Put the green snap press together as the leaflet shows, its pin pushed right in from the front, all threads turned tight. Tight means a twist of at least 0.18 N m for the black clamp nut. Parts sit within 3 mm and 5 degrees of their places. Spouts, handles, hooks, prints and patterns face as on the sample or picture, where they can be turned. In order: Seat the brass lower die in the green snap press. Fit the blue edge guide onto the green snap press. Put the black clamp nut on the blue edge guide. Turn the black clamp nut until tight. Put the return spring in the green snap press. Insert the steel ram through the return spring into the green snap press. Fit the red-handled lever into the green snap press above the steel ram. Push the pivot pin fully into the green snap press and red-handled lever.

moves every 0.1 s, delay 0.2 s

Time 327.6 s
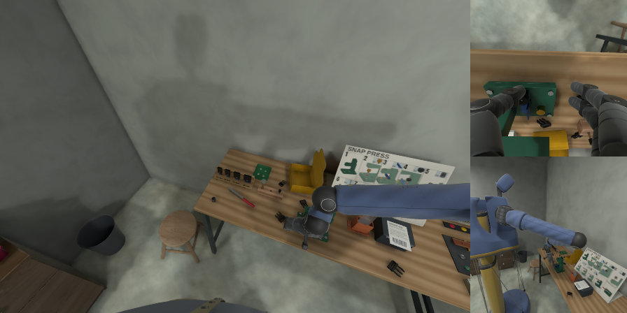C544 R578713342510594532407497537083t500445676i515550678m485550678e670590305

Rt500524497e505495495
Rt500525497
Rt500526497
hold
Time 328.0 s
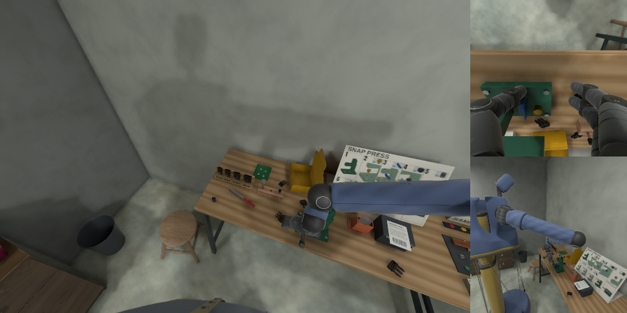C544 R577713343511595531408498540082t500446677i515550678m485550678e668590309

R491497509
R486497508t500526497
R485497506t500528496
R490499498t500496500
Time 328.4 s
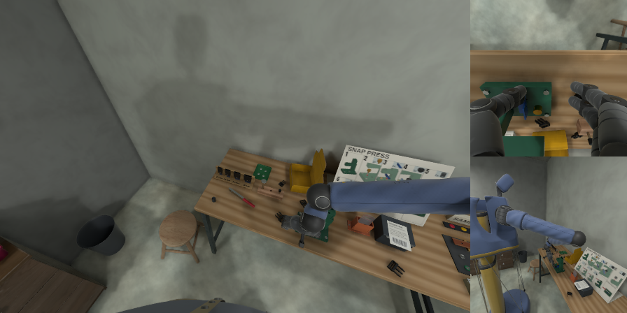C544 R576713343511594531408498540082t500446677i515550678m485550678e667590310

R494497495t500481502
Rt500478503
hold
hold
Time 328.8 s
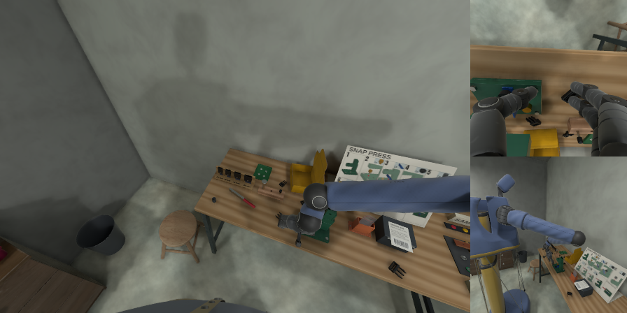C545 R572712343509594533406497535066t500462675i515550678m485550678e666590310

R498496498499500500500t500505494i500496499m500496499
R496492495497500501500t500511488i500488487m500488487
R492487493495500502500t500512486i500488487m500488487
R488482493494500502500t500513487i500488485m500487485
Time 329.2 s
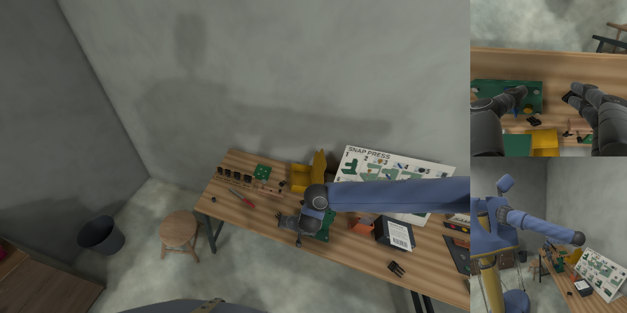C545 R572712343509594532406497535078t500450676i515550678m485550678e666590310

R479479497493501503500i500490491m500489491
R471480502494501503500i500489495m500489495e481478528
R464484509496502503500t500503498i500491498m500492498e472473537
R458487516499504504500t500502500e471485532
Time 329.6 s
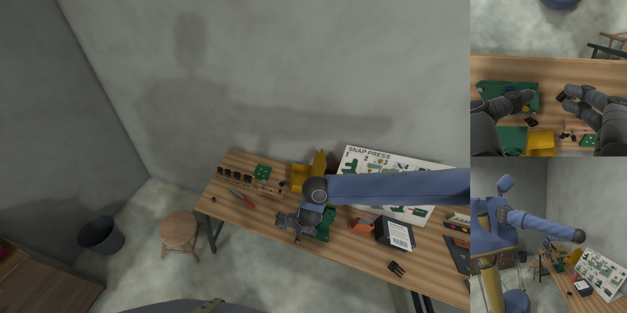C545 R568706340506596526406496535049t500464661i515535663m485535663e664586314

R454492520502505505500t500503500e473502524
R453496522505505506500t500498502i500499500e474508520
R453498524506506507500t500502499i500497499m500496499
R452498524506506507500t500504500i500501500m500499500
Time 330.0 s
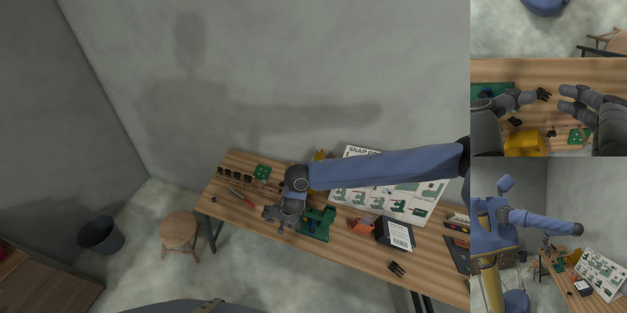C545 R549700346500597522409491540034t500469659i515525660m485526660e650580329

R452500524506506507500t500505498i500498499m500498499
R452501524505505506500t500503500i500501500m500502500e472514515
R453501525503505504500e466510519
R452501526501506503500e462509520
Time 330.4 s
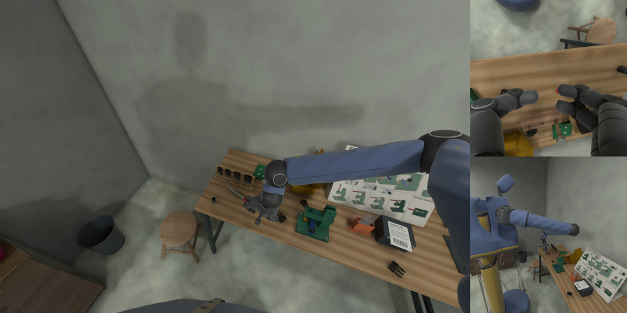C545 R528700357493595530415479547029t500472659i515524660m485524660e636585338

R452503525499506503500e458510518
R452504525498506501500e455508519
R452505525496507500500e447505520
R453506525495508498500
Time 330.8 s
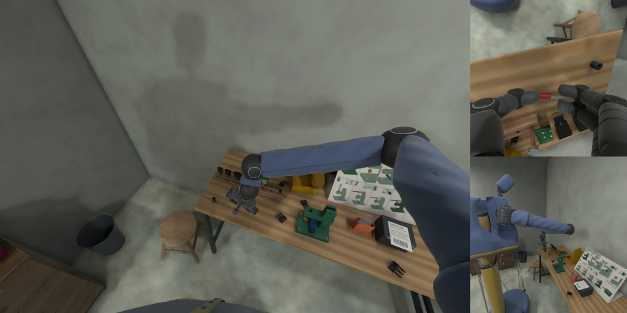C545 R509701367491594532420474554029t500473658i515524660m485525659e618589347

R455508525492509496500
R458511523490510495500e434505514
R465511519490509494500e434490514
R473510514492508494500e439480512
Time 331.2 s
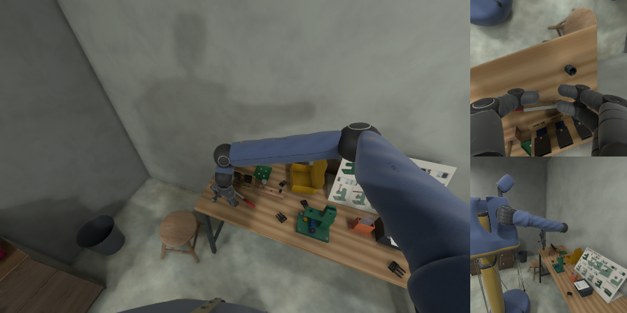C545 R486705380498597523427483566029t500473658i515525660m485525659e591591355

R482507510494507496500e456484507
R489505506496505497500e471491503
R496502502
hold
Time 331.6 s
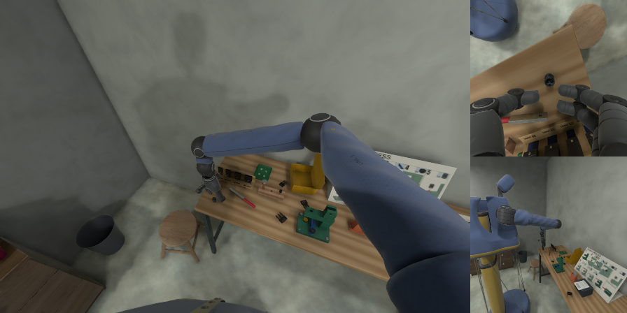C545 R475710386508599509436498576029t500473658i515525660m485525659e566586360

R500499499
hold
hold
hold
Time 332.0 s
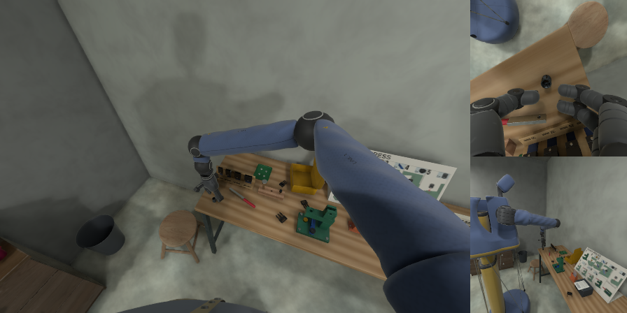C545 R474711387510599507437500578029t500473658i515525660m485525659e562585360

hold
hold
R500499499
R501499499
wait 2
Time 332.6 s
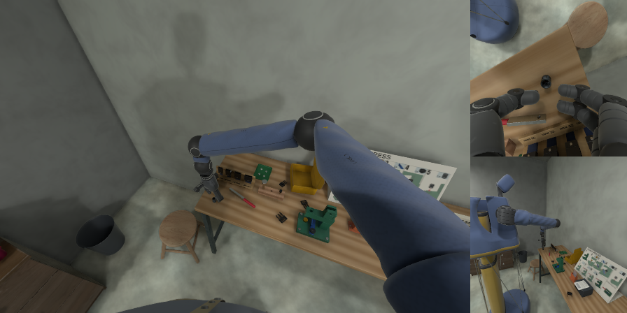C545 R474711387510599508437500578029t500473658i515525660m485525659e563585360

hold
R499503498e498499500
R499507496e495496501
R499512495e493495501
R499515495e493500500
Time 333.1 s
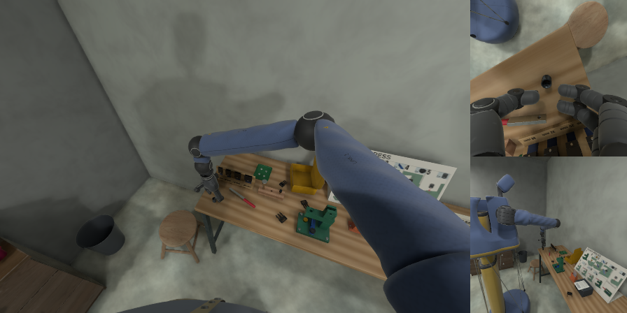C545 R474711387510599508437500578029t500473658i515525660m485525659e562584360

R499515496
R500514497
R500509499
R500505499
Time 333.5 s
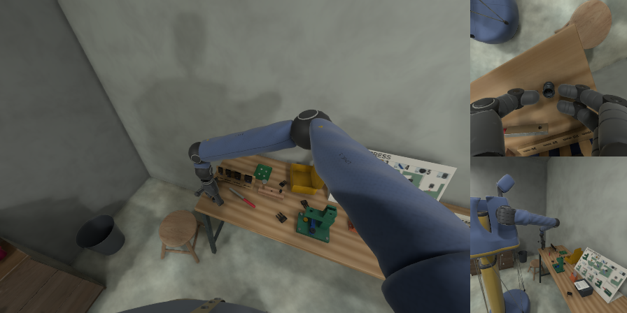C545 R474718385510599508437500578029t500473658i515525660m485525659e560584360

hold
hold
hold
Rt500505500i500496500m500496500
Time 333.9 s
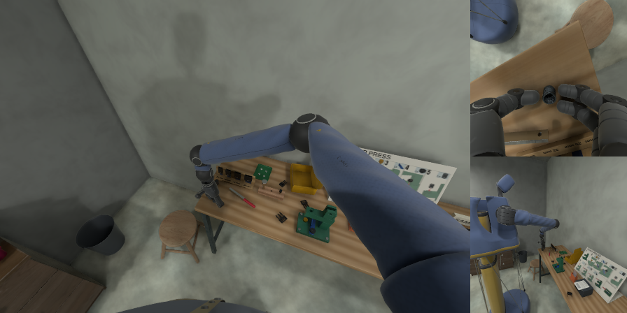C545 R474721385510599508437500578029t500473658i515525660m485525659e559587360

hold
Ri500496500
Rt500503500i500496500m500496500
Rt500503500i500496500m500496500
Ri500496500m500496500
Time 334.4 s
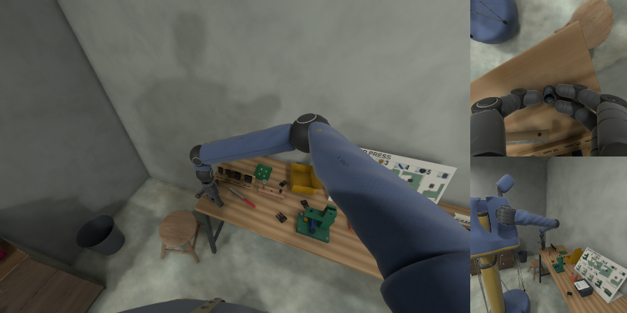C545 R474721385510599508437500578021t500478658i515521660m485522659e560586360

Rt500499500i500499500m500496500
Rt500498500i500501500m500496501
Rm500496501
Rm500496500
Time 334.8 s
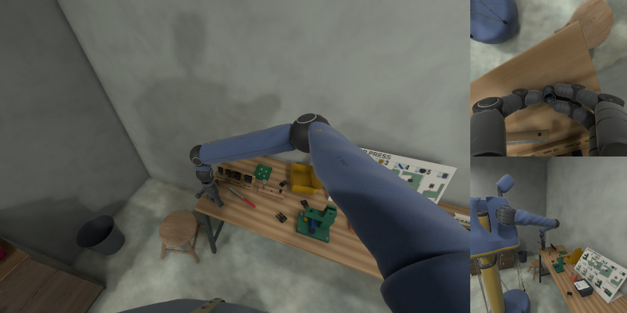C545 R474721385510599508437500578017t500479659i515518660m485517659e560586360

Rm500495500
Rm500495500
Rm500495500
Rt500501500m500498500
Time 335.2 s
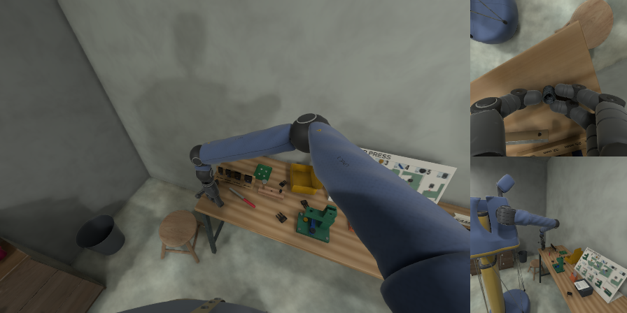C545 R474721385510599508437500578016t500478659i515519660m485512660e560586360

Rt500504499i500498499m500499499
Rt500505500i500497500m500497500
Rt500506500i500495500
Rt500501500i500499500m500499500
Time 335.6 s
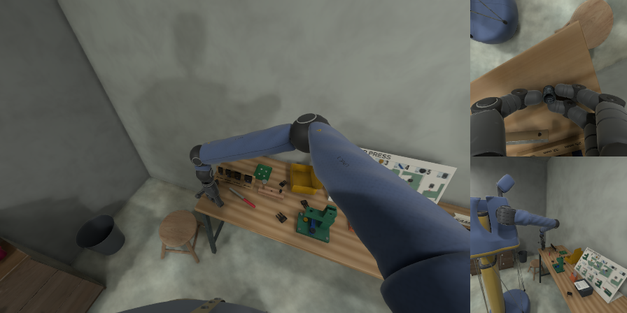C545 R474721385510599508437500578013t500479659i515519660m485509660e560586360

Rt500502498i500498499m500499499
Rt500504497i500496497m500498498
hold
Rt500505498i500494498m500497499
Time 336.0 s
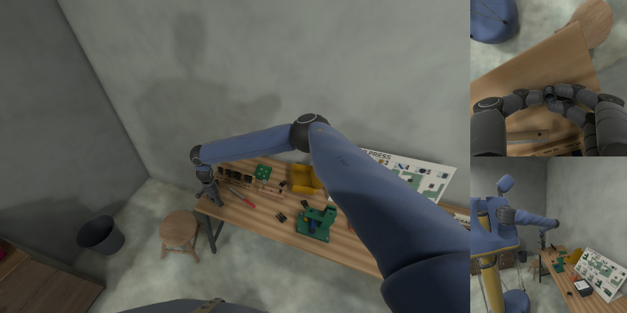C545 R474721385510599508437500578010t500481659i515519661m485508660e560586360

hold
Ri500494498
hold
Ri500494497
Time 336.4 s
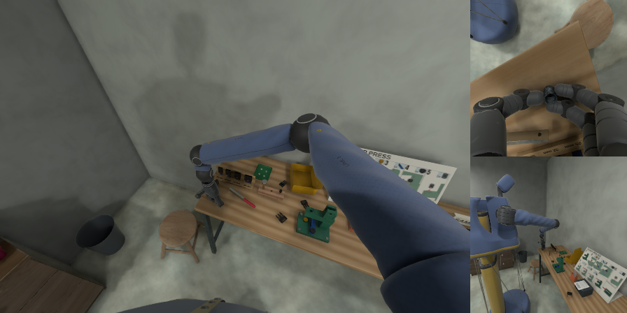C545 R474721385510599508437500578008t500482658i515519660m485506659e560586360

hold
R499498499
R499495499
R500490499
R500485499
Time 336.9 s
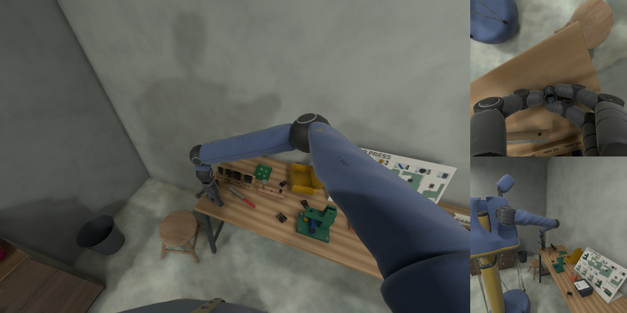C545 R474721385510599508437500578008t500482658i515519660m485506659e560586360

R499484499
R499486500
R500491500
hold
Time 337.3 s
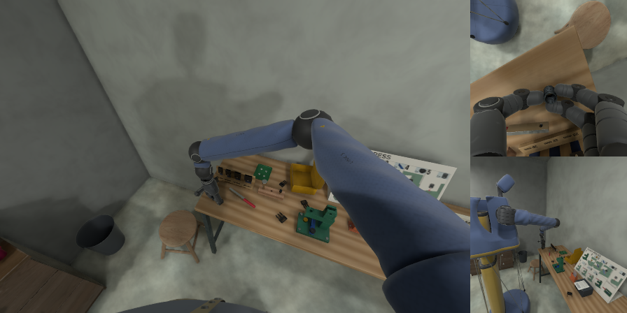C545 R474715385510599508437500578008t500482658i515519660m485506659e561583360

R499499499
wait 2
R503496498501501501500
R508493496502502502500
R516489494504503503500e528493500
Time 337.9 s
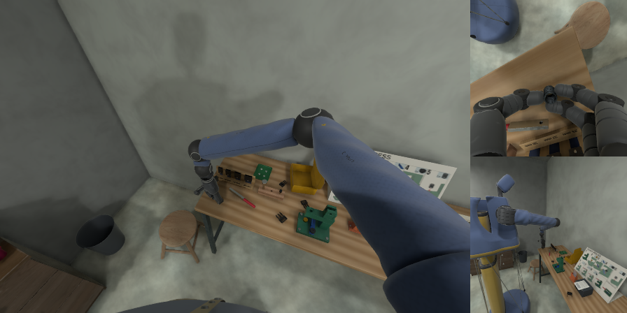C545 R474714385510599508437500578008t500482658i515519660m485506659e561582361

R524487492507503504500e538491499
R532484490509503505500i500493496m500499500e551488497
R539482488509503506500e560489493
R544482486509503506500e565490489
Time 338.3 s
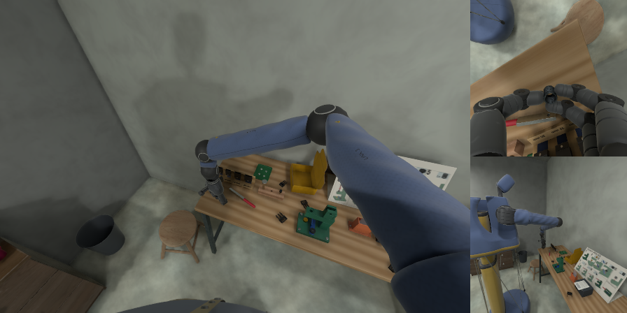C545 R479711383507599512440494579008t500482658i515519660m485506659e573579361

R546483486508503506500e565491485
R547484486507503505500e563491482
R547484486505503504500e560491479
R546485486502503503500e557491477
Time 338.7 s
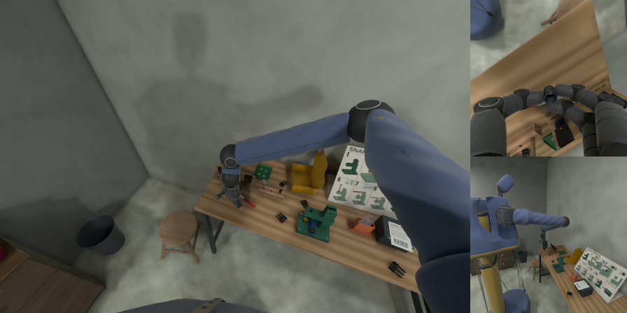C545 R500702378497596528446475580008t500482658i515519660m485506660e600574357

R546485487501503502500e554490475
R547486487e553490473
R547487486500502501500e551488470
R547487486499503501500
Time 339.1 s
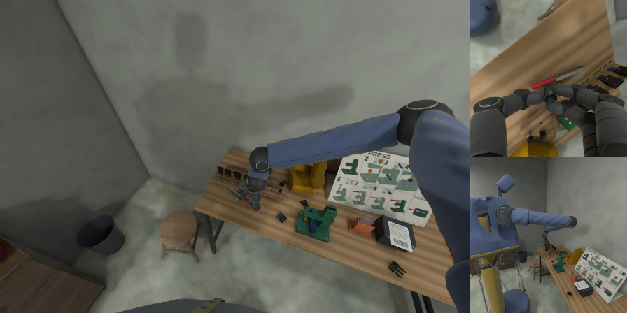C545 R521696373494594533451468581008t500482658i515519660m485506660e625569347

R548486487499503501500
R547488487499503501500e548491460
R547489486498503500500e545489461
R547489487496503499500e539487462
